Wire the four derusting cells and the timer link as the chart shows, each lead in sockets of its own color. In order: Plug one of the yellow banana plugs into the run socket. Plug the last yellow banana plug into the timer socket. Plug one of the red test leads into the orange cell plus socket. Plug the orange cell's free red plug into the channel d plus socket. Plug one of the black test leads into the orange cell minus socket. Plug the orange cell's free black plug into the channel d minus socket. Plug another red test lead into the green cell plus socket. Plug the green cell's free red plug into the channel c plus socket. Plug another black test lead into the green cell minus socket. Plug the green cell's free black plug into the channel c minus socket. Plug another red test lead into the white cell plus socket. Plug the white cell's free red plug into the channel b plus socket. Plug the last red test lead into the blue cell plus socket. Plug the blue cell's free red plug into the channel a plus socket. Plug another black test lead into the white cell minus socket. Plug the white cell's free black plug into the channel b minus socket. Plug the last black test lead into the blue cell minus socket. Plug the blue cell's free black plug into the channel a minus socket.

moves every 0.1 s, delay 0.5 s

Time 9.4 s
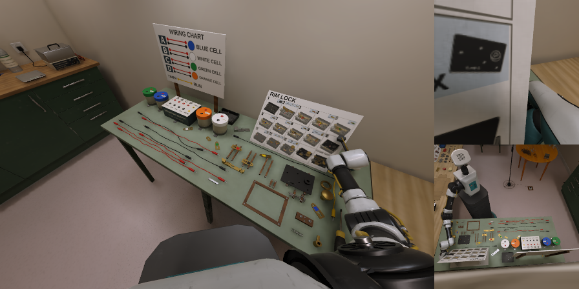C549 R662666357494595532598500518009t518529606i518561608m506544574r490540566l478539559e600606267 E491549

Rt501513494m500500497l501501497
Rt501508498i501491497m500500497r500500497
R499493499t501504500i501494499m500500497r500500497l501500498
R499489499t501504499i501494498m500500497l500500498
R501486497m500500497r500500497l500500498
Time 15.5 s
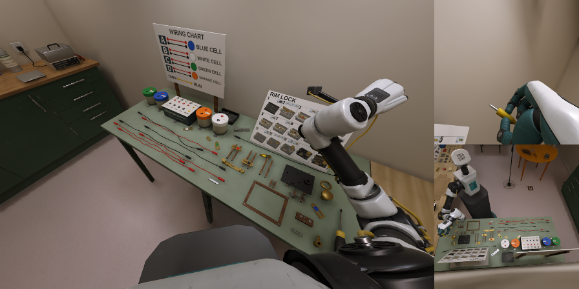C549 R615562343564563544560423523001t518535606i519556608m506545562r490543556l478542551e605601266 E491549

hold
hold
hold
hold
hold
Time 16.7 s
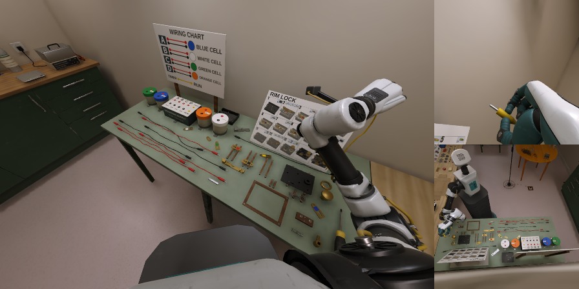C549 R614562344564563544560423522001t518535606i519556608m506545562r490543556l478542551e603603267 E491549

B525560508
B526563509
B526562509
B525560508
B523555507
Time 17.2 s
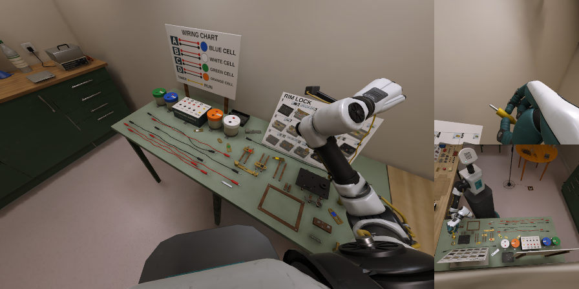C549 R613562344564563545560423522001t518535606i519556608m506545562r490543556l478542551e600605268 E491549

B521549507
B517541506
B513531504
B509521503
B505509502
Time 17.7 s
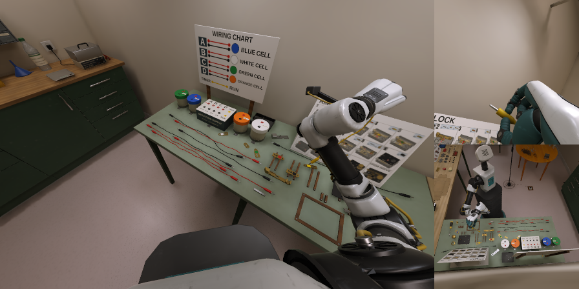C549 R614562344564562544559423523001t518535606i519556608m506545562r490543556l478542551e604603267 E491549

B505506502
B514511504
B525520508
B535528512
B540534514
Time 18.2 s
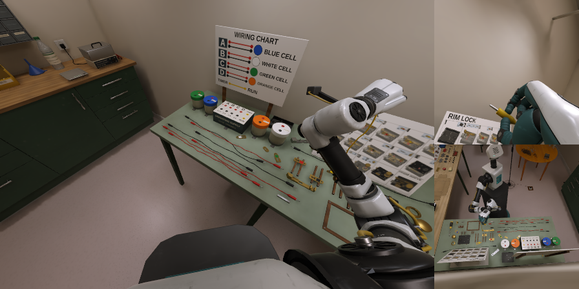C549 R615562344564562544559423522001t518535606i519556608m506545562r490543556l478542551e606602266 E491549

B542535514
B539532513
B531526511
B521517508
B510508504
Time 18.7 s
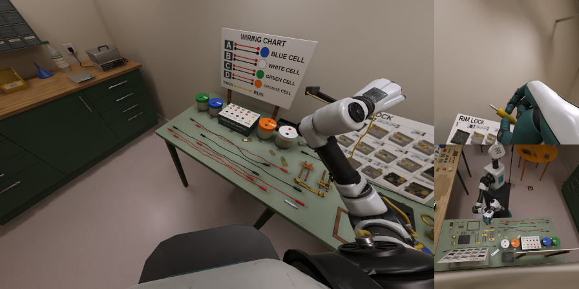C549 R613563344564563545560423522001t518535606i519556608m506545562r490543556l478542551e598605270 E491549

hold
hold
hold
hold
hold
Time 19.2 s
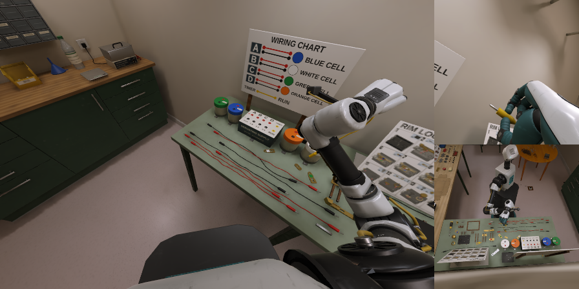C549 R615562343564562544559423523001t519535606i519556608m506545562r490543556l478542551e606602265 E491549

hold
hold
hold
hold
hold
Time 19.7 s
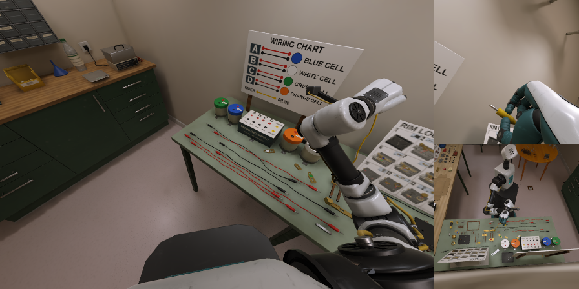C549 R614562344564563544560423522001t519535606i519556608m506545562r490543556l478542551e602603268 E491549

hold
E499500
E486501
E458502
E426503
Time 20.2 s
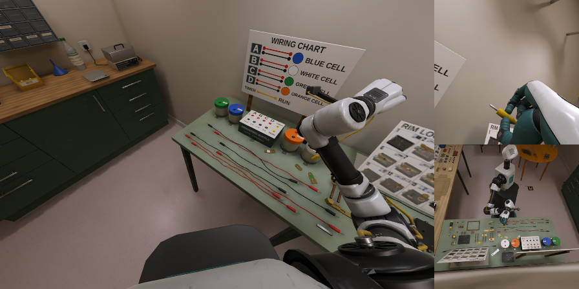C549 R614562344564563544560423522001t519535606i519556608m506545562r490543556l478542551e603603267 E491549

E404504
E403504
Rt499505498 E423503
hold
hold
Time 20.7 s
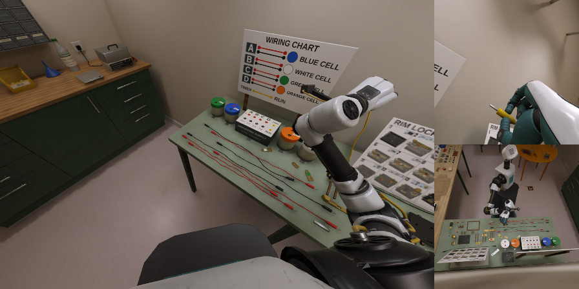C549 R608562350562563548558423526001t519535606i519556608m506545562r490543556l478542551e601603273 E488549

hold
hold
hold
hold
hold
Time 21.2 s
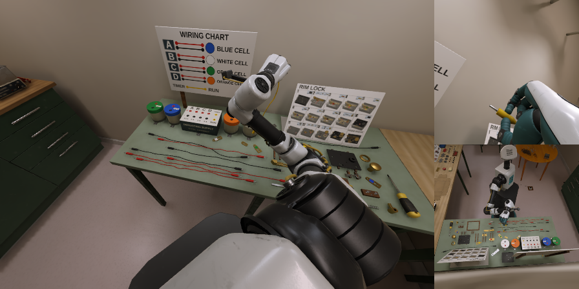C550 R548562384536563569542423548001t517534606i519556608m506545562r490543556l478542551e573603311 E463550

hold
hold
hold
hold
hold
